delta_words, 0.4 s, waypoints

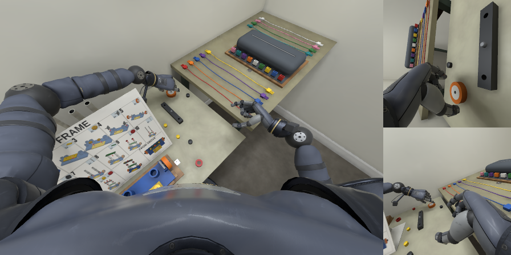R 176 458 291, -87 48 13, 0 -26 97, 47, tips 15 4 124, 15 89 126, 6 43 74, -10 41 66, -22 39 60. L -120 565 521, 2 87 50, -100 1 4, 49, tips 15 -3 125, 15 -91 125, 6 -44 74, -10 -40 66, -22 -39 60. Base. Head 0 63. Camera 612, 0 89 45, 100 0 0

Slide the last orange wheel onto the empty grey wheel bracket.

R right 0 close 1t500500500i500501500m500500500l500500500 L left 2 down 32 away 12 tipaway 0 open 1t500500500i500500501m500499500r500500500l500500500 B500500500
